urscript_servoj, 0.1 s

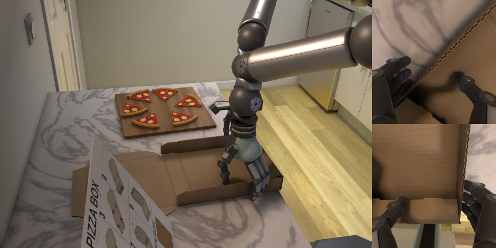R joints 95 18 -113 89 -66 7 -114, 547 -69 47, -1 6 -100, 8 -99 -6, 93, tips 0 -57 144, 23 54 147, 0 55 146, -23 54 147. L joints 96 6 -122 71 -69 12 -73, 593 96 26, 0 14 -99, 66 -74 -11, 77, tips 0 47 145, 23 -48 146, 0 -48 147, -23 -46 147. Torso joints 782. Base. Camera 873 828 667, -15 -85 -51, -99 17 1
servoj([1.6632, 0.3207, -1.9693, 1.5465, -1.1443, 0.1199, -1.9932]) # right
rq_move(66) # right
set_thumb([0.000, -0.057, 0.144]) # right
set_index([0.023, 0.054, 0.147]) # right
set_middle([0.000, 0.055, 0.146]) # right
set_ring([-0.023, 0.054, 0.147]) # right
servoj([1.6724, 0.1060, -2.1377, 1.2392, -1.2022, 0.2101, -1.2798]) # left
rq_move(100) # left
set_thumb([0.000, 0.047, 0.145]) # left
set_index([0.023, -0.048, 0.146]) # left
set_middle([0.000, -0.048, 0.147]) # left
set_ring([-0.023, -0.046, 0.147]) # left
set_torso([0.782])
set_base([0.000, 0.000, 0.0000])

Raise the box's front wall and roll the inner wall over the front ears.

servoj([1.6608, 0.3088, -1.9715, 1.5371, -1.1443, 0.1138, -1.9896]) # right
rq_move(69) # right
set_thumb([0.000, -0.055, 0.144]) # right
set_index([0.023, 0.048, 0.147]) # right
set_middle([0.000, 0.053, 0.146]) # right
set_ring([-0.023, 0.054, 0.146]) # right
servoj([1.6704, 0.0966, -2.1423, 1.2185, -1.2007, 0.2146, -1.2905]) # left
rq_move(96) # left
set_thumb([0.000, 0.048, 0.145]) # left
set_ring([-0.023, -0.037, 0.147]) # left
set_base([0.000, 0.000, 0.0001])
